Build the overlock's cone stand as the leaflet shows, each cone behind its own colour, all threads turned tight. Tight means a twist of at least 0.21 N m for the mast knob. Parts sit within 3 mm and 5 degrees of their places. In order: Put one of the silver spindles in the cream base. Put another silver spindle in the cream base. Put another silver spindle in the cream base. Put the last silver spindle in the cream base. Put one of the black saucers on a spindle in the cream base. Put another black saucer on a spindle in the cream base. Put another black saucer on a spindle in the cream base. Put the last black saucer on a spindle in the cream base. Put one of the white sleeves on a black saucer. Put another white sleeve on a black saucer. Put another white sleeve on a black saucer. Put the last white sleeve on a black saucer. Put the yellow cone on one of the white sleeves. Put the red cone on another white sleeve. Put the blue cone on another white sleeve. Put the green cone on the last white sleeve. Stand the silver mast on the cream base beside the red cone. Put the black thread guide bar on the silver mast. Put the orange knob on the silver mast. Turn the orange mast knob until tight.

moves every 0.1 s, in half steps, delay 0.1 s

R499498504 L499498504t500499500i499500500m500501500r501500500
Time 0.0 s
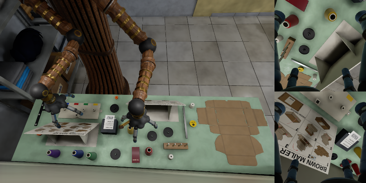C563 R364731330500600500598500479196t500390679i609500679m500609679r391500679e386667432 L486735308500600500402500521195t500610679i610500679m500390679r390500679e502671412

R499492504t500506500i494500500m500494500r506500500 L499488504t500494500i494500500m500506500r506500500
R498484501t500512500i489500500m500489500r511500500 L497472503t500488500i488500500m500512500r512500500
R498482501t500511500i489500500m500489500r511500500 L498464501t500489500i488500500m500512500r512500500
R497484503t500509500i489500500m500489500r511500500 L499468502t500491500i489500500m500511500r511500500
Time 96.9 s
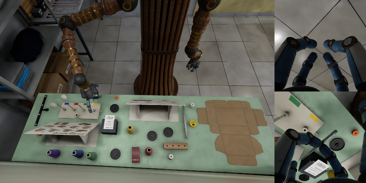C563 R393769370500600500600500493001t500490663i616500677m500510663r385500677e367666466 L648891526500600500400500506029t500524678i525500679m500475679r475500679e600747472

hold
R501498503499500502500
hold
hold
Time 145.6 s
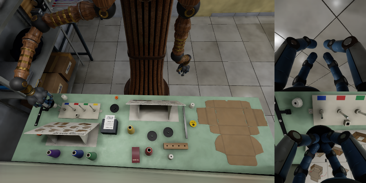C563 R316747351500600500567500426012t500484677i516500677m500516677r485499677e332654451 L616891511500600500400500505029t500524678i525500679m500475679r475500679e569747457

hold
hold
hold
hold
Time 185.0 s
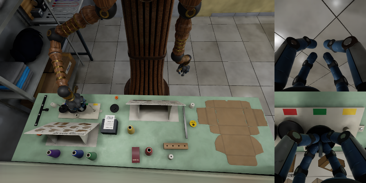C563 R363786358500600500567500426012t500484677i516499677m500515676r485499676e340681454 L616891511500600500400500505029t500524678i525500679m500475679r475500679e569747457

R502542501t501521486
R504530502t502521486
R501514503t502522486
R501506503t500521487i469500479m500470479r530501479
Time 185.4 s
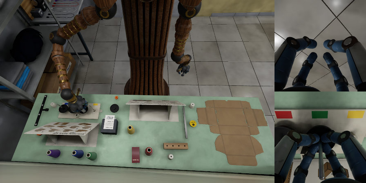C563 R362794358500600500567500426012t500484677i516500677m500515676r485499677e342685452 L617891511500600500400500506029t500524678i525500679m500475679r475500679e568747457

hold
hold
R501484503
R501460503 L500500500
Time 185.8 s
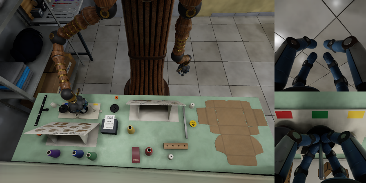C563 R362793358500600500567500426012t500484677i516500677m500515676r485500676e342685452 L616891511500600500400500505029t500524678i525500679m500475679r475500679e568747457

R502430501
R504410502
R503400499e478448506
R501402492e480448496
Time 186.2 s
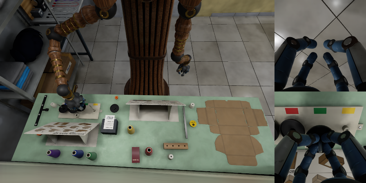C563 R362775358500600500567500426012t500484677i516500677m500515676r485500676e338676455 L616891510500600500400500505029t500524678i525500679m500475679r475500679e568747457

R498412475e485456478
R498430460e489466465
R498454460
R498474469t500521486i468499477r530499479
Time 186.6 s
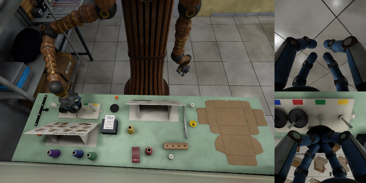C563 R362761351500600500567500426012t500484677i516500677m500515676r485500676e336669451 L616891511500600500400500505029t500524678i525500679m500475679r475500679e569746457

R500488485
hold
hold
hold
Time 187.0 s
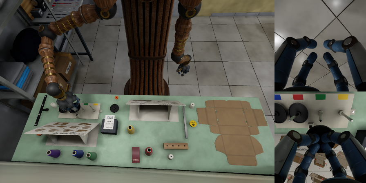C563 R361759348500600500567500426012t500484677i516500677m500515676r485500676e336668447 L616891510500600500400500505029t500524678i525500679m500475679r475500679e568747457

R503508519
R505518537
R506524542
R506526540
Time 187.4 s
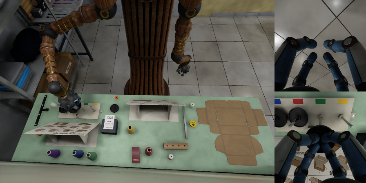C563 R362763354500600500567500426012t500484677i516500677m500515676r485500676e336670452 L616891510500600500400500505029t500524678i525500679m500475679r475500679e568747457

R504526526
R503524512
R503514503
hold
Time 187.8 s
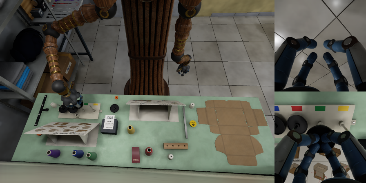C563 R362768358500600500567500426012t500484677i516500677m500515676r485500676e337672455 L616891511500600500400500505029t500524678i525500679m500475679r475500679e568747457

hold
hold
R503510503
R503524503e503508497
R503540503e506516496
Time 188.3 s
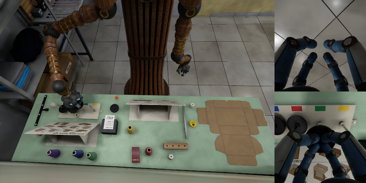C563 R362770358500600500567500426012t500484677i516500677m500515676r485500676e337674455 L616891510500600500400500505029t500524678i525500679m500475679r475500679e568747457

R502550501e509524495
R502560501e511530494
R501564503
R501562503
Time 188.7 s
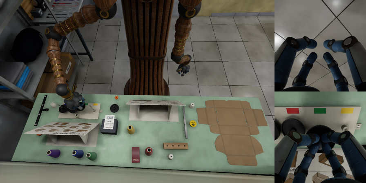C563 R362782358500600500567500426012t500484677i516500677m500515676r485500676e340680453 L616891510500600500400500505029t500524678i525500679m500475679r475500679e568747457

R504556502
R502542501
R502530501i468498477m500471480r529499480
R501514503
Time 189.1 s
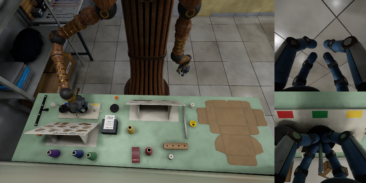C563 R362794358500600500567500426012t500484677i516500677m500515676r485500676e343686452 L616891510500600500400500505029t500524678i525500679m500475679r475500679e568747457

Ri469500478m500470479r530500479
hold
hold
Rt500511494i483500490m500484490r516500490
Rt500499500i499500500m500499500r501500500
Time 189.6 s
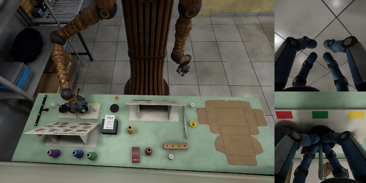C563 R362794358500600500567500426012t500484677i516500677m500516677r485500677e343686452 L616891511500600500400500505029t500524678i525500679m500475679r475500679e568747457

Ri501500500m500501500r499500500
Rt500498500i502500500m500501500r499500500
Rt500498500i502500500m500502500r498500500
Rt500497500i503500500m500502500r497500500
Rm500503500
Rt500496501i503500501
Rm500503501r497499501
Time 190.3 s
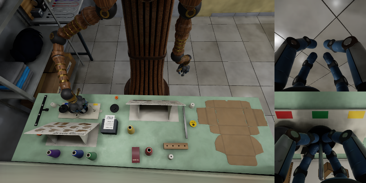C563 R362794358500600500567500426018t500482675i519501676m500519676r482500676e343686452 L616891511500600500400500505029t500524678i525500679m500475679r475500679e568747457

Rt500496502i503499502m500503501
R503494503t500496502i504499502r496499501
R503472503t500496502
R502440501m500501501r498500501
R502412501t500499501m500502502r498501502e479452508
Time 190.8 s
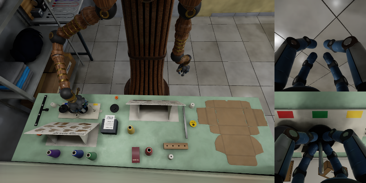C563 R362788358500600500567500426024t500478677i522500678m500521677r479499677e341683454 L616891510500600500400500505029t500524678i525500679m500475679r475500679e568747457

R502398501t500499501i501500501
R504394502t500499501i502500501m500502501r498500501
R518400504
R542412503t500499500
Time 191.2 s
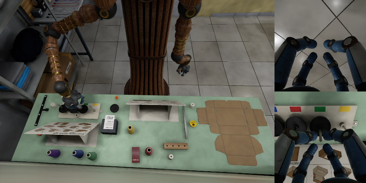C563 R364766358500600499567500426027t500477678i523500678m500523678r477500678e337672456 L616891511500600500400500505029t500524678i525500679m500475679r475500679e569746457

R570442505t500499500e493478482
R592476505
R604502507
R606516507m500501500
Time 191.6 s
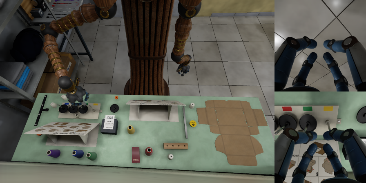C563 R382759359500600500567500426028t500476678i524500679m500523678r476500678e337672451 L616891511500600500400500505029t500524678i525500679m500475679r475500679e568747457

R604520507
R603522508
R603520508
R603520508
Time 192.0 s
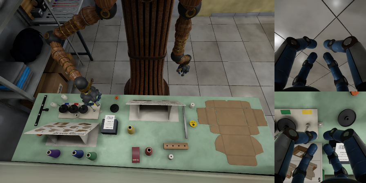C563 R405764360500600500567500426029t500476678i524500679m500524678r476500678e341681441 L616891510500600500400500505029t500524678i525500679m500475679r475500679e568747457

R602520508
R595520507e530538447
R577516508
R555510504
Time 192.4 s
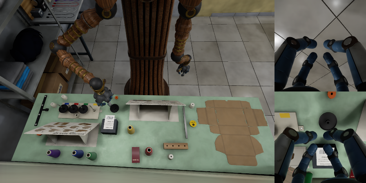C563 R425769362500600500567500426029t500476678i524500679m500524678r476500678e348690430 L616891510500600500400500505029t500524678i525500679m500475679r475500679e568747457

R533504504
R514502504
hold
hold
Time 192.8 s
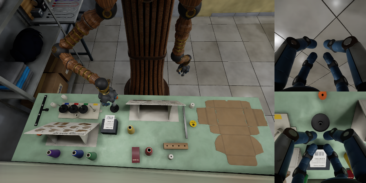C563 R429770362500600500567500426029t500476678i524500679m500524678r476500678e350692428 L616891510500600500400500505029t500524678i525500679m500475679r475500679e568747457

hold
hold
R501520503t500499500i502500500m500501500r498500500
R501546503
R502570501
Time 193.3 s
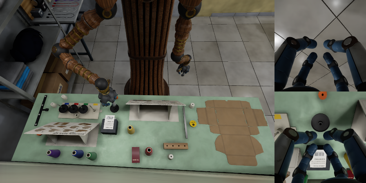C563 R429773362500600500567500426030t500475678i525500679m500525678r476500678e351693429 L616891510500600500400500505029t500524678i525500679m500475679r475500679e568747457

R502582501
R503580503
R503568503
R501556503
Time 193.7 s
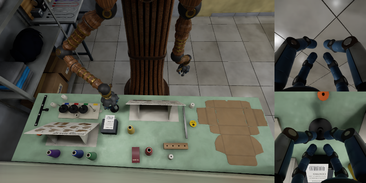C563 R429791362500600501567501426031t500475678i526500679m500525678r474500678e354700430 L616891510500600500400500505029t500524678i525500679m500475679r475500679e568747457

R501548503
R502540501
R502530501
R501516503
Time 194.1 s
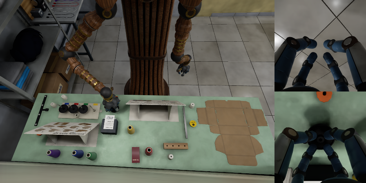C563 R429801362500600500567500426031t500475678i526500679m500525678r474500679e357703431 L616891510500600500400500505029t500524678i525500679m500475679r475500679e568747457

R501504503
Rt500499501m500501501
Rr499500501
Rt500501501i498500501m500499501r501500501
Rt500507501i493500501m500493501r507500501
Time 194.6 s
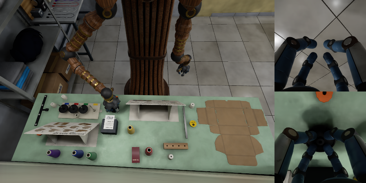C563 R429802362500600500567500426030t500475679i525500679m500525679r475500679e357703431 L616891510500600500400500505029t500524678i525500679m500475679r475500679e568747457

Ri494500500m500494500r506500500
Rt500510495i486500493m500485493r515500493
Rt500519489i473500483m500473483r527500483
Rt500523485i467500477m500466476r533500477
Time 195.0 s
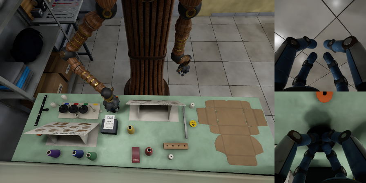C563 R429802362500600500567500426015t500483677i517499677m500517677r483500677e357703431 L616891510500600500400500505029t500524678i525500679m500475679r475500679e568747457

R501496503i469501479m500468478r531500479
R501478503t500520487r530501480
R500454500i472498481m503469479r530502479
R500430500m505469479r531504478
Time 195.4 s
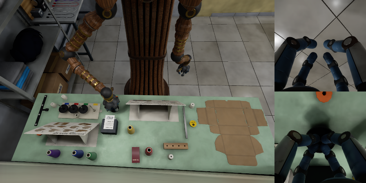C563 R429798362500600500567500426012t500485677i515502676m496516677r483497677e356702431 L616891510500600500400500505029t500524678i525500679m500475679r475500679e568747457

R496414500
R478410495
R461416489
R440432482i473496481m506469479r531505478
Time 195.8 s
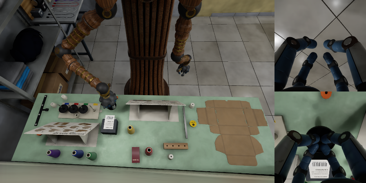C563 R426781361500600500567500426012t500485677i515502676m497516677r483498677e352696431 L616891510500600500400500505029t500524678i525500679m500475679r475500679e568747457

R425446476
R417454475
R415456474
R415458474
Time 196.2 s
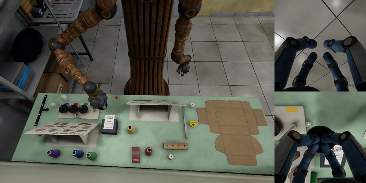C563 R406768355500600500567500426012t500485677i515501676m497516677r484498677e343683436 L616891510500600500400500505029t500524678i525500679m500475679r475500679e568747457

R416460472t499520487i473495481m507469479r531506478e477452512
R422464474
R429468478
R447476486
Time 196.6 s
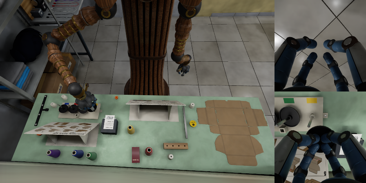C563 R390761349500600500567500426012t500485677i516500676m499516677r484500677e340676438 L616891511500600500400500505029t500524678i525500679m500475679r475500679e568746457

R466486492
R485492495t499520487i471497480m503469478r530503479
hold
hold
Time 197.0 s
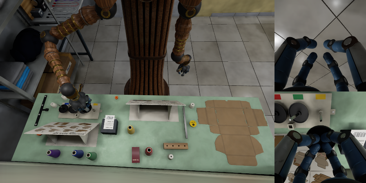C563 R384759347500600500567500426012t500485677i517498677m502517677r485502676e338673439 L616891511500600500400500505029t500524678i525500679m500475679r475500679e569746457

Rt499520487i470499480m501469478r529501479
R502500505
R504506521
R505512537i470501480m500468478r529500480
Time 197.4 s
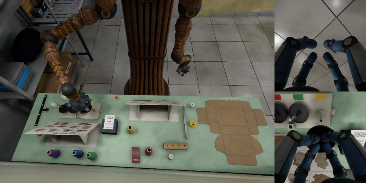C563 R384759348500600500567500426012t500485677i517498677m502517677r485502676e338673439 L616891510500600500400500505029t500524678i525500679m500475679r475500679e569746457

R505518544
R506522540
R506524527
R503522512
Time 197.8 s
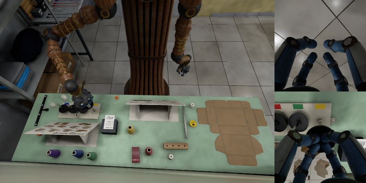C563 R385765356500600500567500426012t500485677i516499677m501516677r485501676e339676448 L616891511500600500400500505029t500524678i525500679m500475679r475500679e568746457

R502514505
hold
Ri470501479r529499479
hold
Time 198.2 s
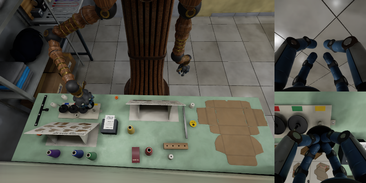C563 R385767357500600500567500426012t500485677i516499677m501516677r485501676e339677448 L616891510500600500400500505029t500524678i525500679m500475679r475500679e568746457

R502498501
R502510501
R502524501e502506496
R502538501
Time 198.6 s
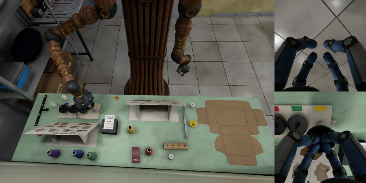C563 R385770357500600500567500426012t500485677i516499677m501516677r485500676e339678447 L616891510500600500400500505029t500524678i525500679m500475679r475500679e568747457

R501550503
R503560503
R504564502
R504560502
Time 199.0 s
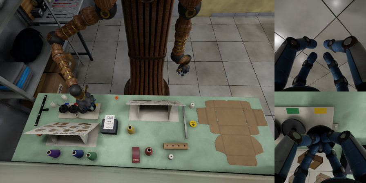C563 R385783357500600500567500426012t500485677i516499677m501516677r485500676e342684447 L616891510500600500400500505029t500524678i525500679m500475679r475500679e568747457

R504554502
R501542503i470502479m500468477r529499479
R501530503
R502512501
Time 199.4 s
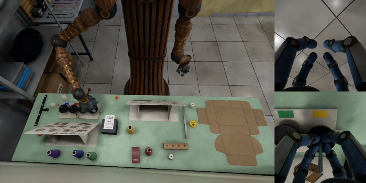C563 R385793357500600500567500426012t500485677i516500677m499516677r485500676e345689446 L616891510500600500400500505029t500524678i525500679m500475679r475500679e568747457

R502500501
hold
hold
Rt500515491i477500485m502475484r523501485
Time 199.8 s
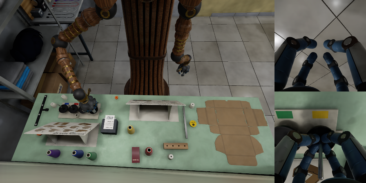C563 R385794357500600500567500426012t500485677i516501677m498516677r484499677e345689446 L616891510500600500400500505029t500524678i525500679m500475679r475500679e568747457

Rt500505498i492500496m501491496r508500496
Rt500499500i501500500m500501500r499500500
Rt500499500i501500500m500501500
Rt500499499i502500499m500502499r499500499
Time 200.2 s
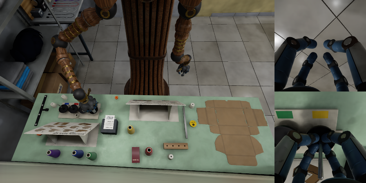C563 R385794357500600500567500426016t500483678i517501677m498518678r482499677e345689446 L616891510500600500400500505029t500524678i525500679m500475679r475500679e568747457

Rt500498499i502500499m500502499r499500499
Rt500498499i502500499r498500499
Ri502500500m501502500
Rt500498501r498500501
Rt500497501i503500501m501503501r497501501
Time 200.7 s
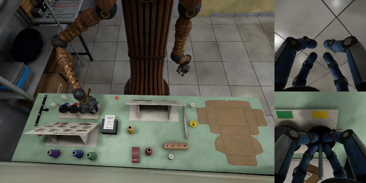C563 R385794357500600500567500426021t500480677i520501676m499521677r480499676e345689446 L616891510500600500400500505029t500524678i525500679m500475679r475500679e568747457

R502494501t500497502i503500502r497501502
R502474501t500497501m501503501r497501501
R502448501t500498501i502500501m501502501r498501501
R503422503e479460502
R505404504i501499501r499500501
